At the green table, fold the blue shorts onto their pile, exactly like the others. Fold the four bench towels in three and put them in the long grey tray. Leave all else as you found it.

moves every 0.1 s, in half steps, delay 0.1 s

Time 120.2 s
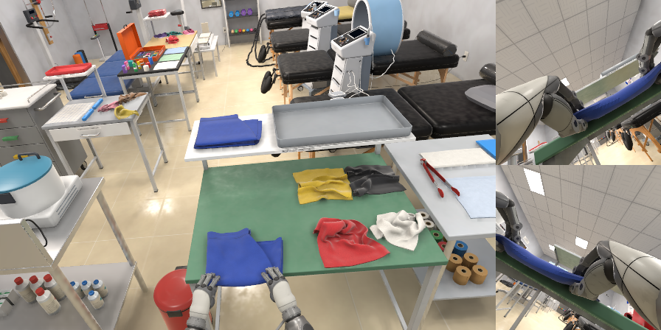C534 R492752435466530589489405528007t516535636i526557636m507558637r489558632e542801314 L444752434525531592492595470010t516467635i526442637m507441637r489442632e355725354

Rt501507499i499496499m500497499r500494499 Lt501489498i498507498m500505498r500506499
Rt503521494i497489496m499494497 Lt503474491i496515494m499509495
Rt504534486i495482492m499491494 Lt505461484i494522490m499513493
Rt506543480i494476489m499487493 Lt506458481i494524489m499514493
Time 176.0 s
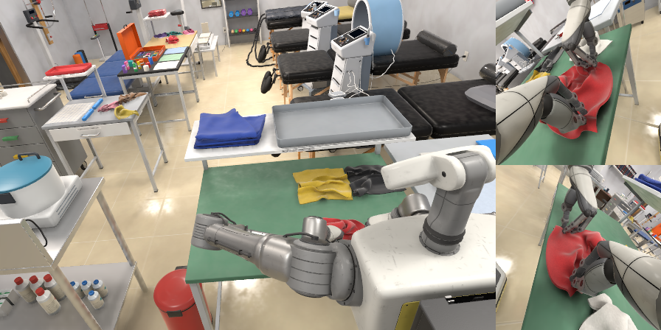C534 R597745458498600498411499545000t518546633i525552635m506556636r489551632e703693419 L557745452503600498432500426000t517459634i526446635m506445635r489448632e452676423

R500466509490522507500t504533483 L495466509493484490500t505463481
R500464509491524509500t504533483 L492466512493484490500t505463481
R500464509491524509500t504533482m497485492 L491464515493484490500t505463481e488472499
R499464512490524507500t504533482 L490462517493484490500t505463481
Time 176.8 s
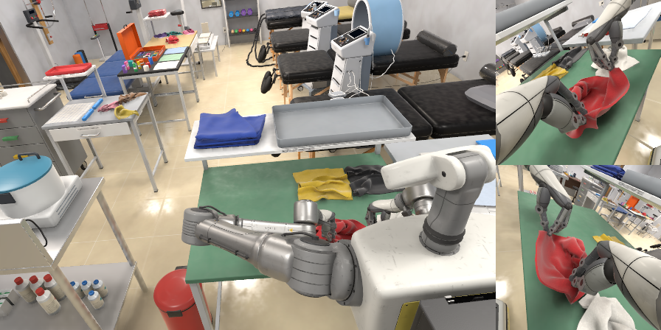C534 R596729463484598486432499573000t518547634i526552635m509557637r489551632e704692420 L554729459519598490452500412000t517459634i526446635m506445635r489448632e446666420

R498456514491522509500t504533482 L490454517493484490500t505463481
R499452513493524510500t504533482 L488452518494482487500t505463481
R498448514494524511500t504533482 L488450518496482486500t505463481
R497446512494524511500t504533482 L488446516497482488500t505463481
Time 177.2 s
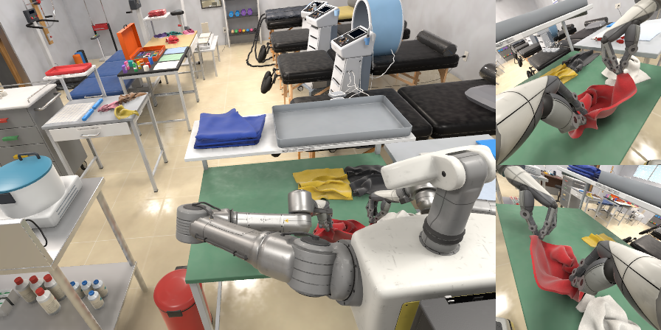C534 R595719467474595484445499584000t518546634i526552635m509557637r489551632e703690421 L552719463529595489463500407000t517459634i526446635m506445635r489448632e443661418

R496444515494524511500t504533482 L488444518497482488500t505463481e488464492
R496442515496524511500t504533482 L487442519497482488500t505463481
R496440515496522511500t504533482e493486518 L487438521497482488500t505463481
R494436516494524511500t504533482e493482523 L487436519497482488500t505463481
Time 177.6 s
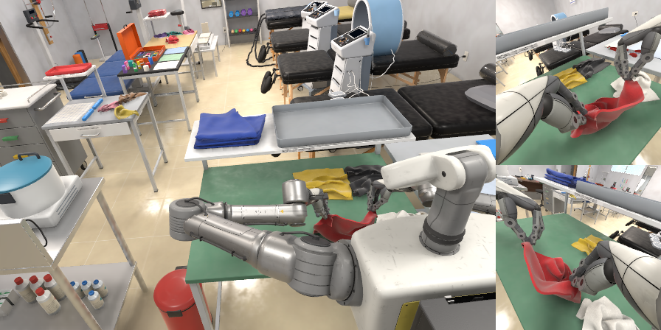C534 R594706470463592486461499592000t518546634i526552635m509557637r489551632e702688424 L549707468538592491476500403000t517459634i526445636m506445635r489448632e440653415

R495438518494522511500t504533482 L487436519497484488500t505463481
R496446515495518509500t504533482 L488446516498486490500t505463482
R497462508496514506500t504533482 L492460512499490492500t505463482
R497478503t504533482 L496480506t505463482
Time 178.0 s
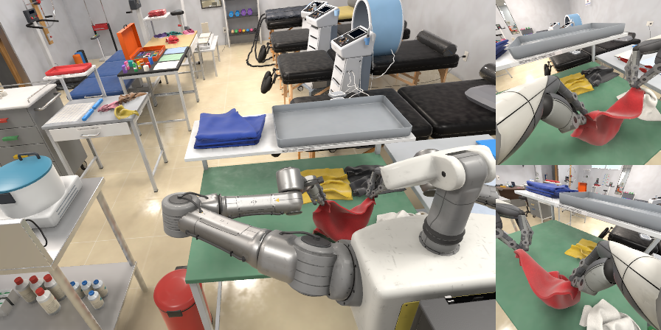C534 R592695474455589488474500597000t518546634i526552635m509557637r489551632e700685428 L547695471546588493486500401000t517458634i527445636m506445635r489448632e438647413

Rt504533482 Lt505463481i493521490
Rt504533482 L501498497t505463481m500511494
Rt504533482 L501498497t505463482
Rt504533482 Lt505463481
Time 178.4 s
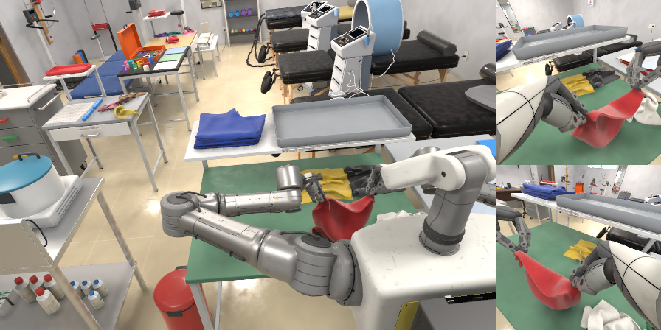C534 R592695474455588488475500597000t518546634i526552635m509557637r489551632e700685428 L547695472547588494486500401000t517458634i526445636m508444635r489448632e438646413

Rt504533482 Lt505463481m497512494
Rt504533482 Lt505463481i493522489
Rt504533482 Lt505463481
Rt504533482 Lt505463481
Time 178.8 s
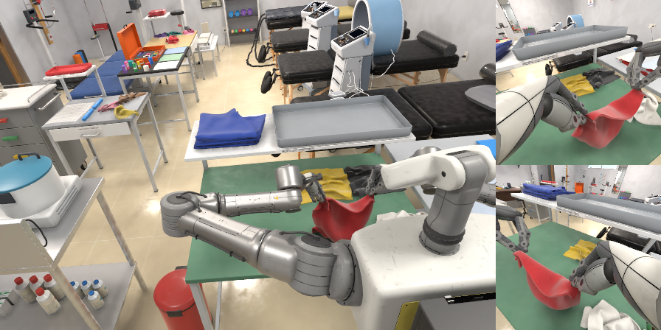C534 R592695474455588488475500597000t518546634i526552635m509557637r489551632e700685428 L547695472546588494486500401000t517458634i526445636m504448634r489449632e438646413

Rt504533482 Lt505463482
Rt504533482 Lt505463482
Rt504533482 Lt505463482
Rt504533482 Lt505464481
R501490502501502502500t504533482 L501490502500498500500t505464481
R501476506501504502500t504533482 L499476507499496498500t505464481
R499460513500508504500t504533482 L495460513500494496500t505464481
R498446521498510505500t504533482 L493446518499492494500t505464481
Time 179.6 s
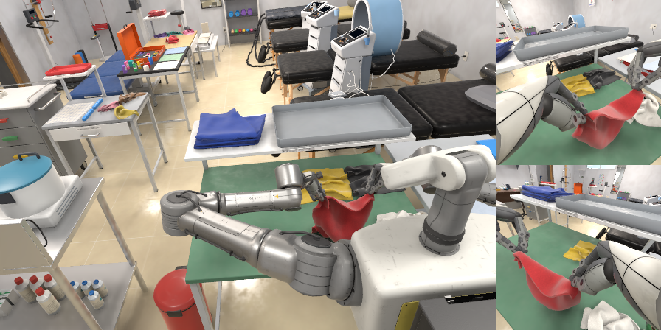C534 R592692475454588489477500597000t518546634i526552635m509557637r489551632e699683430 L547692473547588494488500401000t517457635i527445636m504448634r489449632e438644413

R498438521498510505500t504533482 L492438521499492494500t505464481
R500436520501512506500t504533482 L494436520500492496500t505464481
R499436518501512506500t504533482 L495436518500492496500t505464481e502458499
R500436515499512507500t504533482 L494434516501490493500t505464481
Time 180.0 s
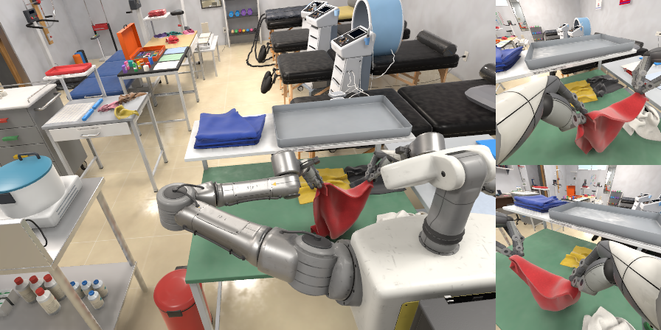C534 R592679480449586492485500599000t518547634i526552635m509557637r489551632e697677435 L545679478551586497494500400000t517457635i527445636m504448634r489449632e438636412

R499434513500510504500t504533482 L495434513501492493500t505464481
R501434513500508504500t504533482 L496436511500494496500t505464481
R500434511500506504500t504533482 L496434511501494497500t505464481
R502434510t504533482 L496434511501494497500t505464481
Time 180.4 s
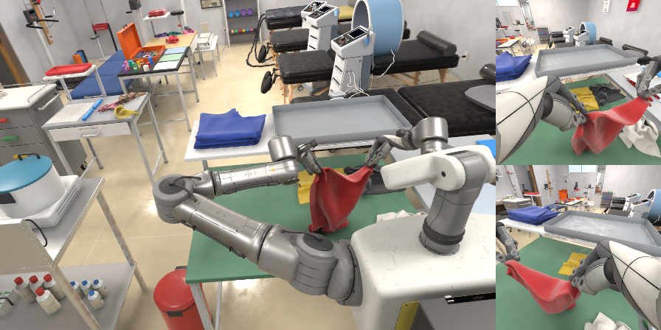C534 R591665484445583495492500600000t518547634i526552635m509557637r489551632e695669440 L544665481555583500500500400000t517457635i527445636m504448634r489449632e438629411

R501434508501504502500t504533482 L498434510499496498500t505464481
R503434507501504502500t504533482 L499434507499496498500t505464481
R502442505501504502500t504533482 L497442503501496497500t505464481
R503454501501504502500t504533482 L498454501t505464481
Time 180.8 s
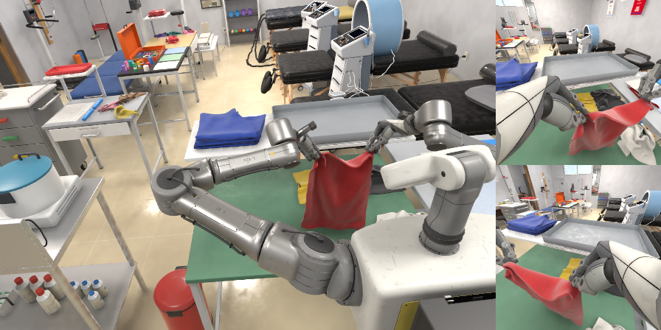C534 R592652486444583497494500600000t518547634i526552635m509557637r489551632e693660444 L544652484557582502503500400000t517457635i527445636m504448634r489449632e439622410

R502472499t504533482 L500472500t505464481
R502488499501500502500t504533482 Lt505464481
Rt504533482 Lt505464481
Rt504533482 Lt505464481
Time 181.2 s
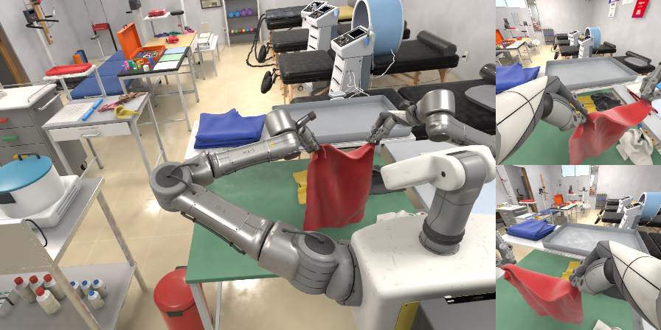C534 R592647487443582498496500600000t518547634i526552635m509557637r489551632e693658444 L543647484557582502504500400000t517457635i527445636m504448634r489449632e440621410

Rt504533482 Lt505464481
Rt504533482 Lt505464481 B497502500
Rt504533482 Lt505464481 B489509500
Rt504533482 Lt505464481 B478520500
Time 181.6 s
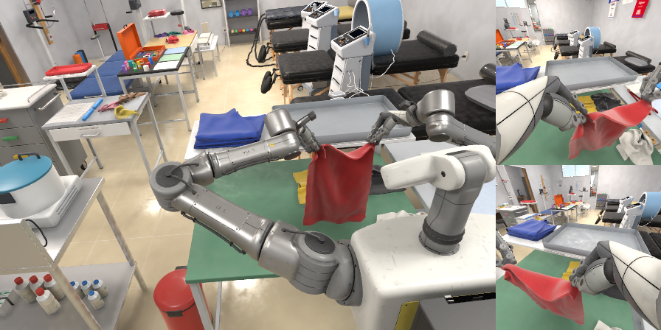C534 R592647486443582498496500600000t518547634i526552635m509557637r489551632e692658442 L543648484557582502504500400000t517457635i527445636m504448634r489449632e438621408

Rt504533482 Lt505464481 B468529499
Rt504533482 L487494486501498497500t505464481 B461534499
Rt504533482 Lt505464481 B459535500
Rt504533482 Lt505464481 B463532500
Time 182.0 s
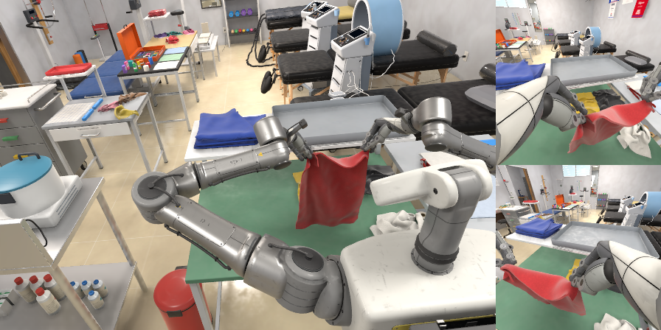C534 R579647470443582498496499600000t518547634i526552635m509557637r489551632e679658426 L531647468557582503504500400000t517457635i527445636m504448634r489449632e426621392

Rt504533482 Lt505464481 B472525499
Rt504533482 Lt505464481 B483515499
R508504508498500501500t504533482 Lt505464481
Rt504533482 L509500505t505464481
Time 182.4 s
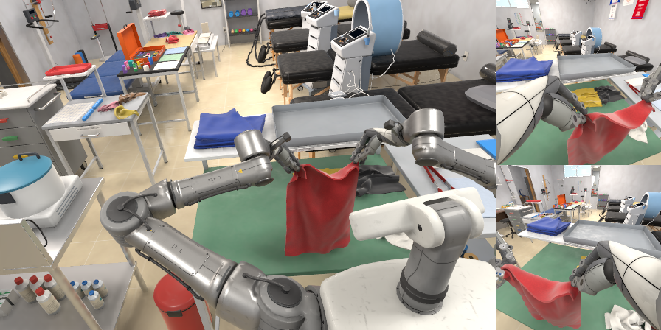C534 R571647460443582498496500600000t518547634i526552635m509557637r489551632e673658418 L522647457558582502504500400000t517457635i527445636m504448634r489449632e420621385

Rt504533482 Lt505464481
Rt504533482 Lt505464481
Rt504533482 Lt505464481
Rt504533482 Lt505464481
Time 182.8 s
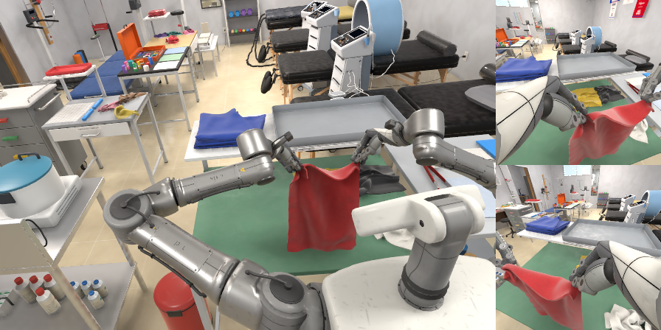C534 R572647461443582497496500600000t518547634i526552635m509557637r489551632e673658418 L524647458557582502504500400000t517457635i527445636m504448634r489449632e419621384

R501498497t504533482 Lt505464481
Rt504533482 Lt505464481
Rt504533482 Lt505464481
Rt504533482 Lt505464481
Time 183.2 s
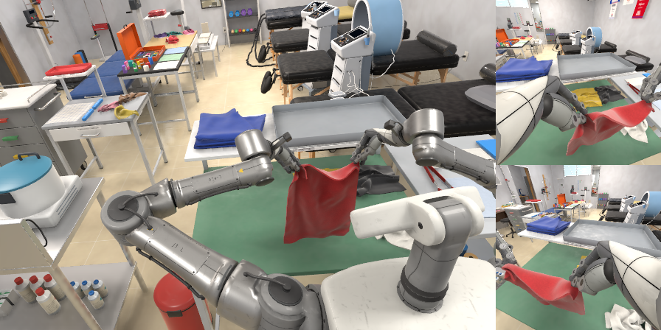C534 R572647460443582498496500600000t518547634i526552635m509557637r489551632e673658418 L523647458557582502504500400000t517457635i527445636m504448634r489449632e419621385

Rt504533482 Lt505464481
Rt504533482 Lt505464481
Rt504533482 Lt505464481
Rt504533482 Lt505464481
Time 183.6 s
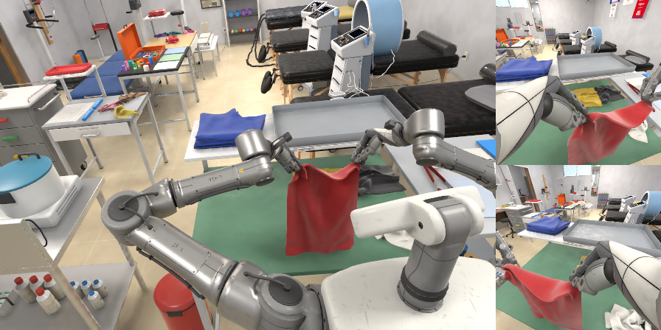C534 R572647460443582498496500600000t518547634i526552635m509557637r489551632e673658418 L523647458557582502504500400000t517457635i527445636m504448634r489449632e419621385

Rt504533482 Lt505464481
Rt504533482 Lt505464481
Rt504533482 Lt505464481
Rt504533482 Lt505464481
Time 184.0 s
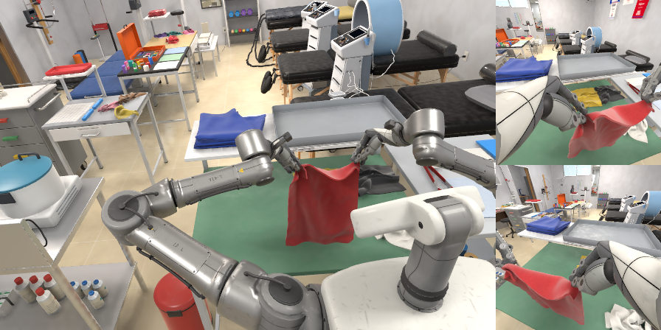C534 R572647460443582498496500600000t518547634i526552635m509557637r489551632e673658418 L523647458557582502504500400000t517457635i527445636m504448634r489449632e419621385

Rt504533482 Lt505464481
Rt504533482 Lt505464481
Rt504533482 Lt505464481
Rt504533482 Lt505464481
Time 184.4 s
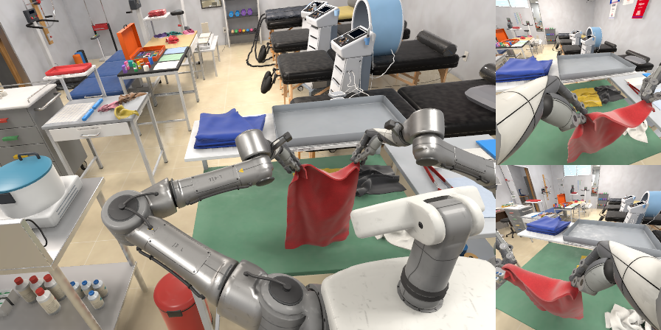C534 R572647460443582498496500600000t518547634i526552635m509557637r489551632e673658418 L523647458557582502504500400000t517457635i527445636m504448634r489449632e419621385

Rt504533482 Lt505464481
Rt504533482 Lt505464481
Rt504533482 Lt505464481
Rt504533482 Lt505464481
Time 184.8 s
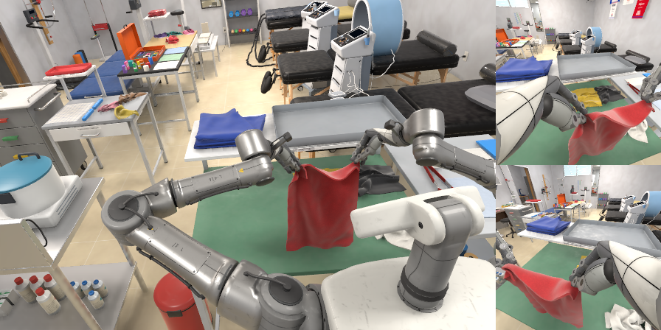C534 R572647460443582498496500600000t518547634i526552635m509557637r489551632e673658418 L523647458557582502504500400000t517457635i527445636m504448634r489449632e419621385

Rt504533482 Lt505464481
Rt504533482 Lt505464481
Rt504533482 Lt505464481
Rt504533482 Lt505464481
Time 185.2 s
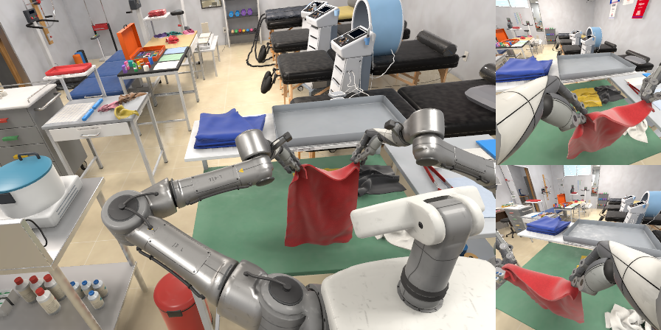C534 R572647460443582498496500600000t518547634i526552635m509557637r489551632e673658418 L523647458557582502504500400000t517457635i527445636m504448634r489449632e419621385

Rt504533482 Lt505464481
Rt504533482 Lt505464481
Rt504533482 Lt505464481
Rt504533482 Lt505464481
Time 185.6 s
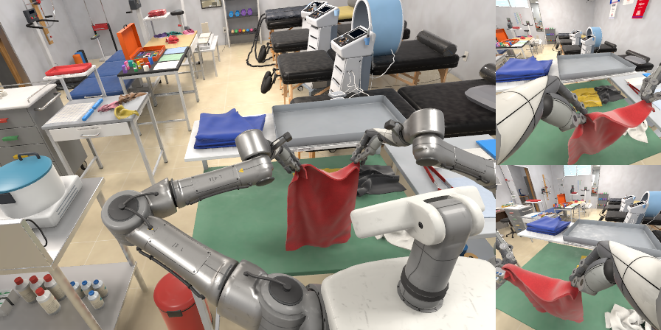C534 R572647460443582498496500600000t518547634i526552635m509557637r489551632e673658418 L523647458557582502504500400000t517457635i527445636m504448634r489449632e419621385

Rt504533482 Lt505464481
Rt504533482 Lt505464481
Rt504533482 Lt505464481
Rt504533482 Lt505464481
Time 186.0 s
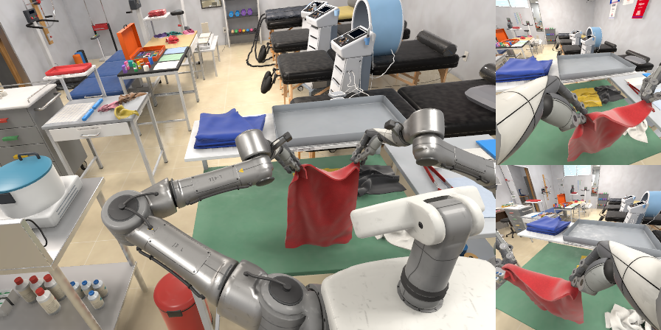C534 R572647460443582498496500600000t518547634i526552635m509557637r489551632e673658418 L523647458557582502504500400000t517457635i527445636m504448634r489449632e419621385

Rt504533482 Lt505464481
Rt504533482 Lt505464481
Rt504533482 Lt505464481
Rt504533482 Lt505464481
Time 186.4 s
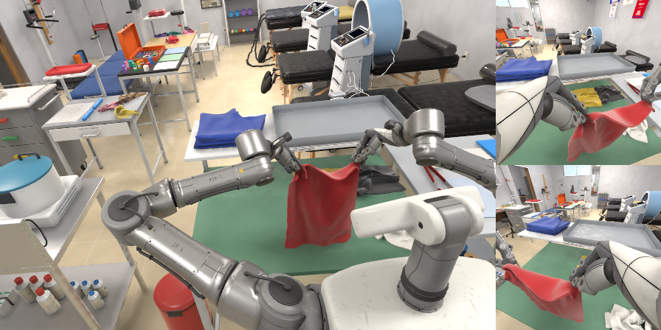C534 R572647460443582498496500600000t518547634i526552635m509557637r489551632e673658418 L523647458557582502504500400000t517457635i527445636m504448634r489449632e419621385

Rt504533482 Lt505464481
Rt504533482 Lt505464481
Rt504533482 Lt505464481
Rt504533482 Lt505464481
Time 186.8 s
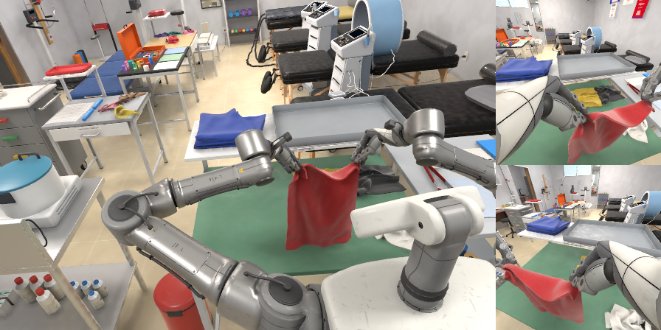C534 R572647460443582498496500600000t518547634i526552635m509557637r489551632e673658418 L523647458557582502504500400000t517457635i527445636m504448634r489449632e419621385

Rt504533482 Lt505464481
R501500488498500501500t504533482 L501498488498500501500t505464481
R500500476496500500500t504533482 L500500476496500500500t505464481
R499502463491500500500t504533482 L498502461491500500500t505464481
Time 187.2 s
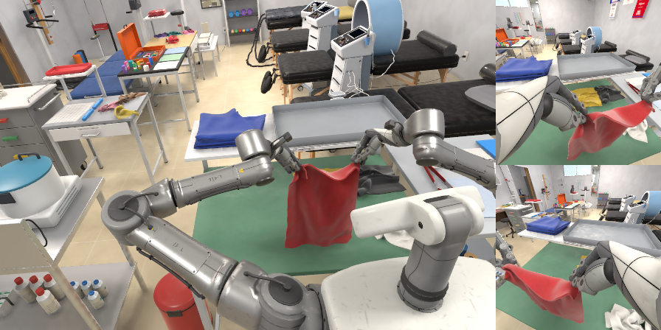C534 R572648459443582497496501600000t518547634i526552635m509557637r489551632e673658418 L523647457557582501504499400000t517457635i527445636m504448634r489449632e419620384

R499506452488500499500t504533482 L499508452487500499500t505464481
R499512454487500499500t504533482 L499512454487500499500t505464481
R500514465485498500500t504533482 L502514464487500499500t505464481
R500520476488498499500t504533482 L502518475489500500500t505464481
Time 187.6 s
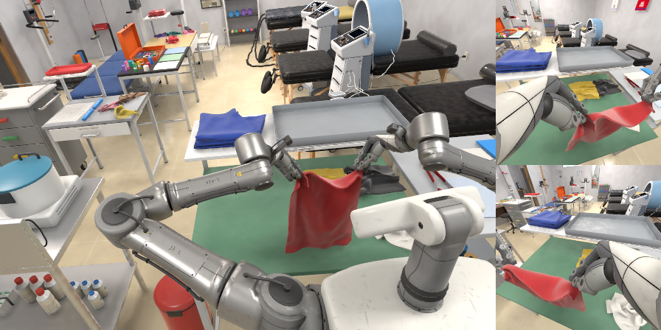C534 R571649450443581490496510599000t518547634i526552635m509557637r489551632e674657417 L523650448558581495505490401000t517457635i527445636m504449634r489449632e417619380

R502524484493500499500t504533482 L502524486494500501500t505464481
R502528490t504533482 L500530491t505464481
R501532493t504533482 L500532491t505464481
R500534500t504533482 L499534498t505464481
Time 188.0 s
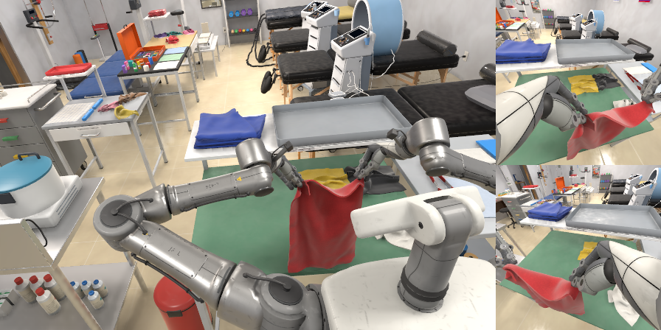C534 R571655447443581486496514599000t518547634i526552635m509557637r489551632e675661415 L523655445558581492505486401000t517457635i527445636m504449634r489449632e417622380

R500534509t504533482 L500534511t505464481
R499532527t504533482 L499532527t505464481
R498532540t504533482 L498532540t505464481
R499532551t504533482 L498532549t505464481e513520529
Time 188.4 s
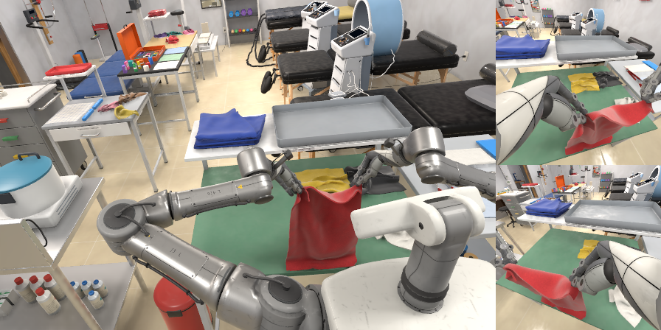C534 R571663451443581486496514599000t518547634i526552635m509557637r489551632e675666415 L523663449558581491504486401000t517457635i527445636m504449634r489449632e417626383

R498532555t504533482 L498532555500500500500t505464481
R499534553t504533482 L498532554t505464481
R499536551t504533482 L499536551t505464481
R499538551t504533482 L498538549t505464481
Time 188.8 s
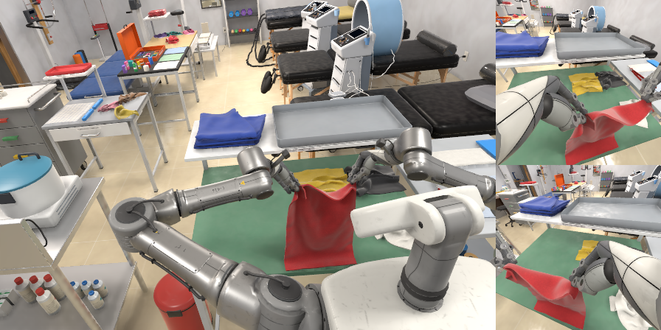C534 R570670463443581485495515599000t518547634i526552635m509557637r489551632e672671415 L522670461558581490504485401000t517457635i527445636m504449634r489449632e420631390

R498538549t504533482 L498538549t505464481
R498540549t504533482 L498540549t505464481
R500542550t504533482 L499540551t505464481
R499544551t504533482 L497544552t505464481
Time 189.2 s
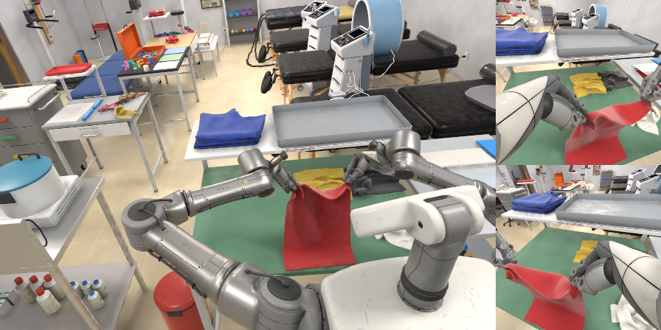C534 R570679474443581485495515599000t518547634i526552635m509557637r489551632e669676416 L522679472558581490504486401000t517457635i527445636m504449634r489449632e424638395

R499544551t504533482 L497544552t505464481
R498542549t504533482 L498542549t505464481e524524529
R498542549t504533482 L498542549t505464481
R498542549504500500500t504533482 L498542549504498500500t505464481
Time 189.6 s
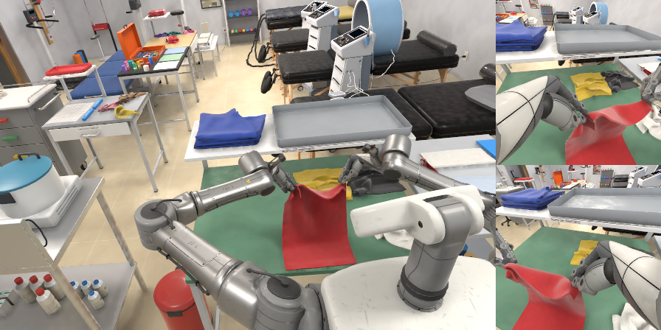C534 R570689486443581485495515599000t518547634i526552635m509557637r489551632e665679417 L521689484558581490504485401000t517457635i527445636m504449634r489449632e428643401

R500544548t504533482 L498542549t505464481
R500544548504502500500t504533482 L498544549504500500500t505464481
R498542549506502499500t504533482 L500542548504500500500t505464481
R498542549t504533482 L497544547504498500500t505464481
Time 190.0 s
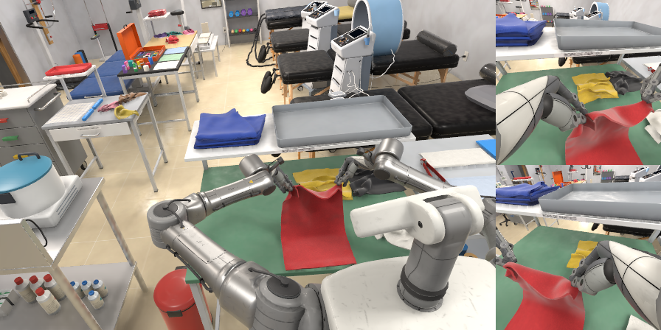C534 R569698497443581487495513599000t518547634i526552635m509557637r489551632e660683418 L521698495558581492504487401000t517457635i527445636m504449634r489449632e434649406

R497544547505500502500t504533482 L497544547506498499500t505464481
R499544547505502502500t504533482 L497544547507498501500t505464481
R500542548507502501500t504533482 L500542548507498501500t505464481
R498542549509502500500t504533482 L499542547507500501500t505464481e537524525
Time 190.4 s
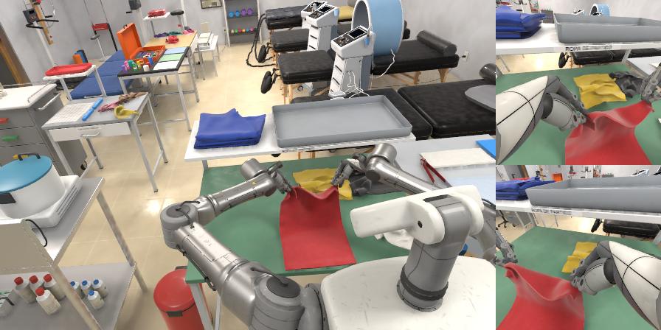C534 R569708507443581489495510599000t518547634i526552635m509557637r489551632e654686420 L520708506558582495504491401000t517457635i527445636m504449634r489449632e440656411

R497542547509502500500t504533482 L499544547509500500500t505464481
R496542545509502500500t504533482 L497542547509498500500t505464481
R499542547511502500500t504533482 L498544545509498500500t505464481
R498536540509500500500t504533482 L497536538509498500500t505464481
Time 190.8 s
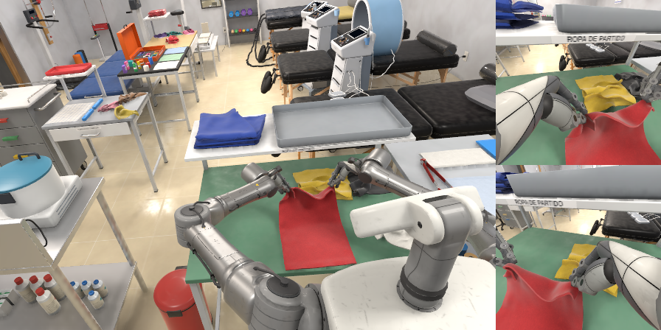C534 R568718518443582494495505600000t518547634i526552635m509557637r489551632e646688422 L520718516557582499504496400000t517457635i527445636m504449634r489449632e448662415

R499526531507500501500t504533482 L500528530507498501500t505464481
R500514515t504533482 L501514517t505464481
Rt504533482 Lt505464481
R501498497t504533482 L501496497502500499500t505464481
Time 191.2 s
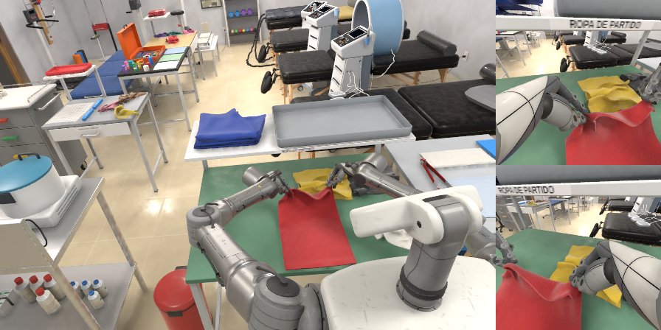C534 R568724524443582496495501600000t518547634i526552635m509557637r489551632e643689423 L519724522557582502504499400000t517457634i527444636m504449634r489449632e452665417

R501496497502502499500t504533482 L500496496502500499500t505464481
Rt504533482 Lt505464481
Rt504533482 Lt505464481
Rt504533482 Lt505464481
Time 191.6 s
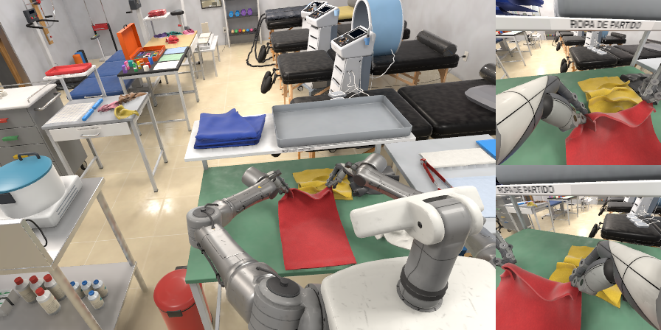C534 R568724524443582497496500600000t518547634i526552635m509557637r489551632e643689422 L519723522557582502504500400000t517457634i527444636m504449634r489449632e452665417

Rt504533482 Lt505464481
R500498496500498500500t504533482 L502496495501500502500t505464481
R499498487501496497500t504533482 L501498488502504504500t505464481
R499498478500492496500t504533482 L500498480500510504500t505464481
R499500468501488493500t504533482 L500500470501514506500t505464481
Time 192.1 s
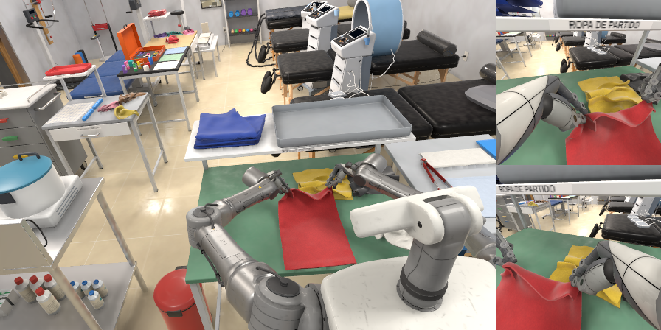C534 R568724523444583497494500600000t518547634i526552635m509557637r489551632e644689422 L519724521556583501502500400000t517457634i527444636m504449633r489449632e451664416

R497500464502486490500t504533482e514492498 L500500465500518511500t505464481
R496502462502486490500t504533482e514492498 L500504465500518511500t505464481
R497502464500484491500t504533482 L502504466500518511500t505464481
R497510464501484488500t504533482 L502508464500518511500t505464481
